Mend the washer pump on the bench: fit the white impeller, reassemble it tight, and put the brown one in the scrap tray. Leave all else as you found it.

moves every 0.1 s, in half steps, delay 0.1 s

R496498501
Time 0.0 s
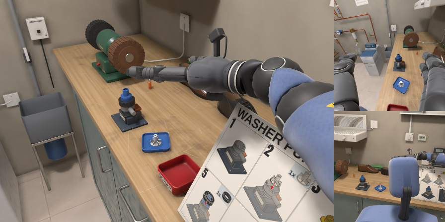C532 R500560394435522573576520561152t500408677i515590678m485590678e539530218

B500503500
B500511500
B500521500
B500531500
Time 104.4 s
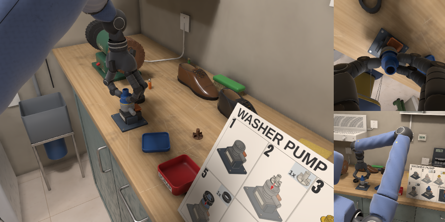C532 R463614458504600498586496449030t500472658i515525660m485524660e469499353

hold
Rt500504499
Rt500500504i500500503m500500503
Rt500478518i500525518m500525518
Rt500454521i500551520m500551520
Rt500446514i500560512m500560512
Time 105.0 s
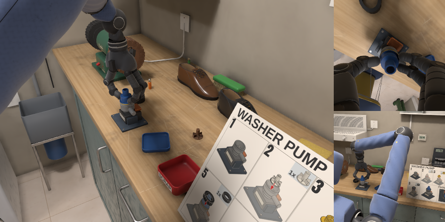C532 R463614458504600498586496449075t500451676i515548678m485548678e469499353

Rt500462503
Rt500482498m500519497
Rt500490497i500506498m500506498
hold
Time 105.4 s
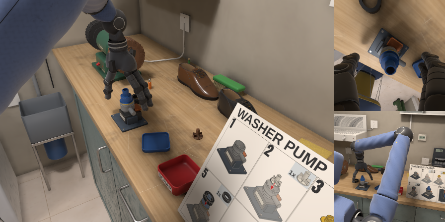C532 R463614458504600498586496449152t500412678i515589679m485589679e469499353

R497494501t500501498i500497499m500497499
R497478501t500511500i500489500m500489500
R497458501t500512500i500489500m500489500
R497434501t500510500i500489500m500489500
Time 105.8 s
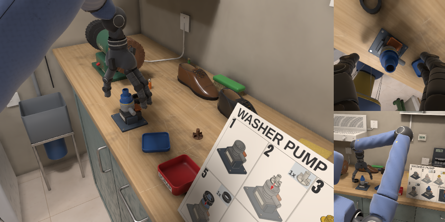C532 R463610458504600498586496449139t500419677i515580679m485580679e468497352

R498420504500498500500t500507499i500489499m500490499
R501426521500488500500t500506499i500489499m500490499
R503446539500476500500t500505500i500489500m500489500
R505474552499470502500t500506500i500488500m500488500
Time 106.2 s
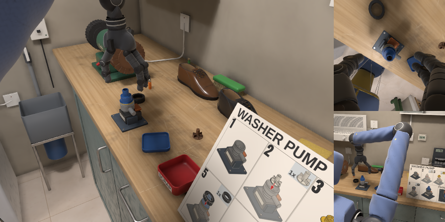C532 R463595462503600499590496457117t500427677i515567678m485567678e460490353

R506496555499466502500t500507500i500487500m500488500
R506506555500466500500t500508500i500488500m500488500
R505504554502466501500t500509500i500488500m500488500
R505506554502466501500t500509500i500488500m500488500
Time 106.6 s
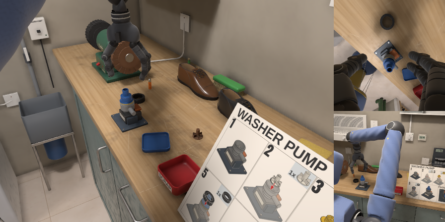C532 R465595474502600499598498481094t500436677i515552678m485553678e456491363

R505510554502466501500t500509500i500495500m500490500
R505514554500466500500t500509500i500495500m500495500
R505520552500466500500t500509500i500496500m500497500
R505534554502468501500t500511500
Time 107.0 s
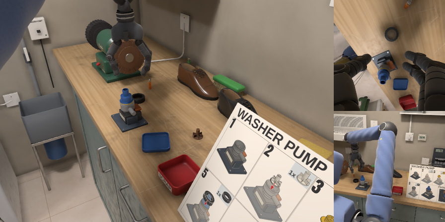C532 R466599485501600499600499508074t500447677i515544678m485544678e451493374

R505550552502468501500t500502500m500496500
R504566542502474501500t500502500m500499500
R502576528502482501500t500502500i500499500m500499500
R500566513t500506499i500496499m500497499
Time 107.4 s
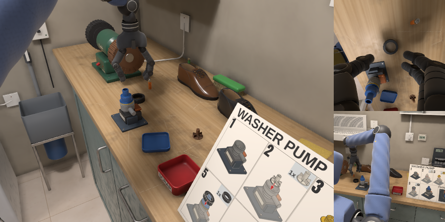C532 R468613494500600499596500527067t500452677i515542678m485542678e452500384

R498548504t500501500i500499500m500500499
R497522501t500502500i500501500m500501500
hold
hold
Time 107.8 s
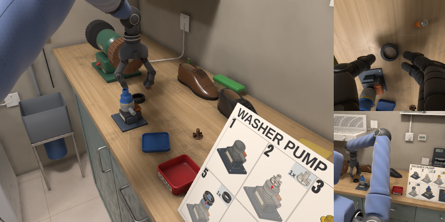C532 R468619495500600500596500527064t500455677i515542678m485542678e455503385

R498498499
R498502499500498500500
R497518501
R497534501
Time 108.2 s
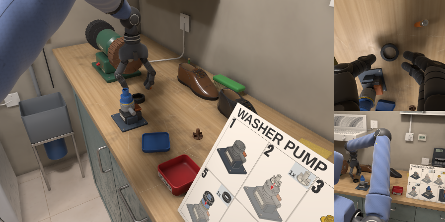C532 R468621495500600500596500528064t500456677i515542678m485542678e456504386

R496542498
R496542498
R496536500
R497526501
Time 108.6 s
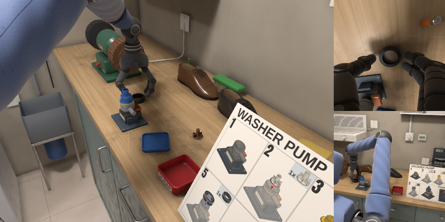C532 R468630495500600500596500528064t500456677i515542678m485542678e459508387

hold
R498502499
hold
hold
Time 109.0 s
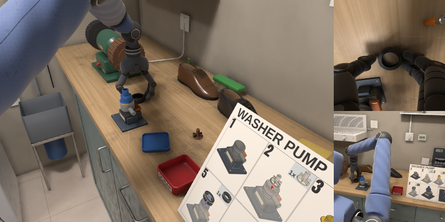C532 R468632495500600500596500528064t500456677i515542678m485542678e460509387

Rt500504500i500496500m500496500
Rt500507500i500494500m500494500
Rt500506499i500495500m500495500
Rt500503500i500498500
Ri500495500m500495500
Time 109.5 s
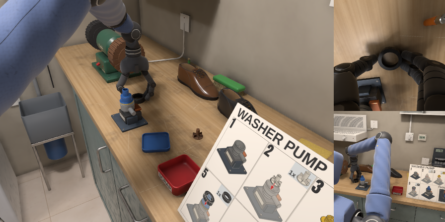C532 R468632495500600500596500528054t500462676i515538678m485538678e460509387

Ri500500501
Ri500501500m500499500
Rt500510498i500494499m500495499
Rt500520495i500486497m500488497
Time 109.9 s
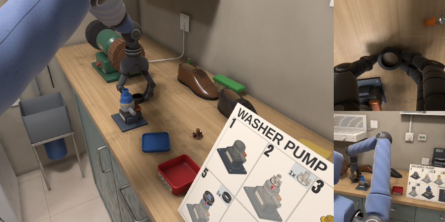C532 R468632495500600500596500528053t500461677i515537678m485536678e460509387

Rt500526492i500481495m500481495
R497496501t500523493i500481495
R497484501t500523493i500480495m500480495
R497470501
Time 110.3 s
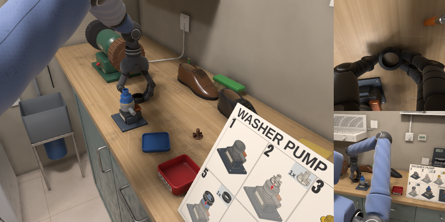C532 R468632495500600500596500528049t500465676i515536678m485535678e459509387

R497452501t500522493i500481495m500481495
R497434501
R496416500t500521494i500482496m500482496
R498406499
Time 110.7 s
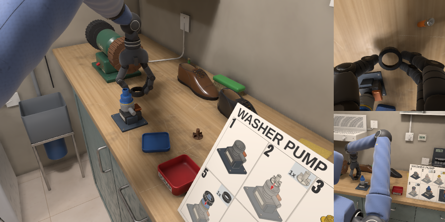C532 R468620495500600500596500528049t500464676i515536678m485535678e455502385

R496400494500504500500
R495404484500508500500
R493420461498516499500
R488440438498524499500
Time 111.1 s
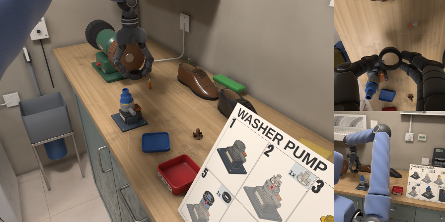C532 R467600492500600501597500524049t500464676i515536678m485535678e448493378

R486464424500530500500
R486484417499534502500
R485496414497534501500
R485500419497534501500
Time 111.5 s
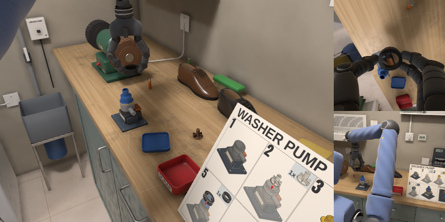C532 R465593475500600501600500501049t500464676i515536678m485535678e455489360

R484510420497532501500
R485524428500530500500
R489544454499520502500
R495558484
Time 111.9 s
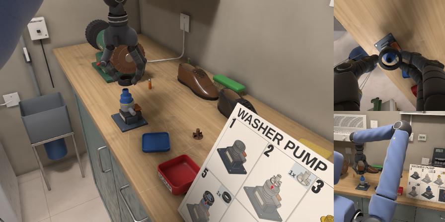C532 R463597459501600501598500478049t500464676i515536678m485535678e463491347

R497552501
R496534503
R496514500
hold
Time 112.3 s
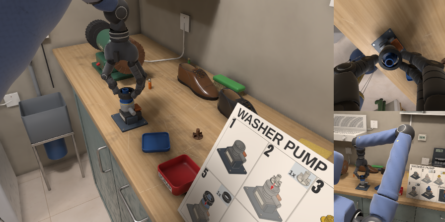C532 R463607458500600500597500477049t500464676i515536678m485535678e467495349

hold
hold
hold
hold
hold
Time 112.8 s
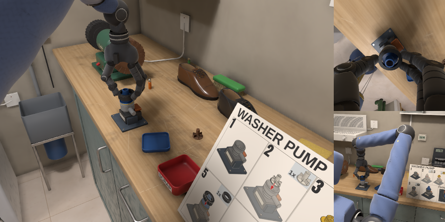C532 R463607458500600500597500477049t500464676i515536678m485535678e467495349

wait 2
R496500500504500497500
R493502496508500493500
R492504494511500492500
R494504495510500494500
